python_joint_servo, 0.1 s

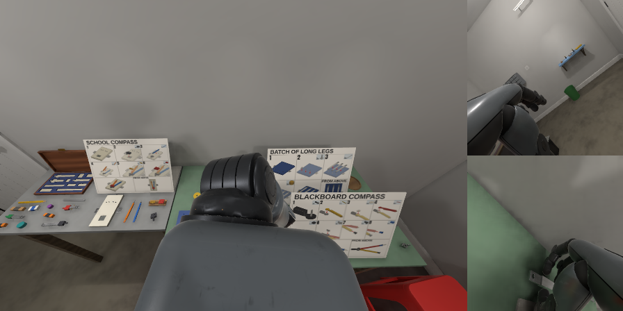R joints -27 13 53 69 -19 -59 51, -94 -704 6, -45 12 -88, -28 -96 1, 11, tips 18 27 108, 26 65 109, 6 44 75, -13 40 67. L joints -22 28 -2 126 -7 -47 35, 498 383 239, 39 15 -91, -89 -19 -42, 96, tips 17 13 122, 29 -106 123, 6 -107 125, -18 -107 121. Torso joints 785. Base. Head -85 45. Camera 57 -81 762, 6 -70 -71, -100 -9 0
right.servo_j([-0.468, 0.220, 0.917, 1.213, -0.336, -1.035, 0.893])
right.gripper.move(0.011)
right.move_thumb(0.018, 0.027, 0.108)
right.move_index(0.026, 0.065, 0.109)
right.move_middle(0.006, 0.044, 0.075)
right.move_ring(-0.013, 0.040, 0.067)
left.servo_j([-0.378, 0.495, -0.035, 2.199, -0.120, -0.819, 0.605])
left.gripper.move(0.096)
left.move_thumb(0.017, 0.013, 0.122)
left.move_index(0.029, -0.106, 0.123)
left.move_middle(0.006, -0.107, 0.125)
left.move_ring(-0.018, -0.107, 0.121)
torso.move(0.785)
base.move(0.000, 0.000, 0.000)
head.move(-1.482, 0.788)

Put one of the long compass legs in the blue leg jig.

right.gripper.move(0.004)
right.move_thumb(0.018, 0.031, 0.108)
right.move_index(0.026, 0.061, 0.109)
right.move_ring(-0.013, 0.040, 0.066)
left.move_index(0.029, -0.106, 0.124)
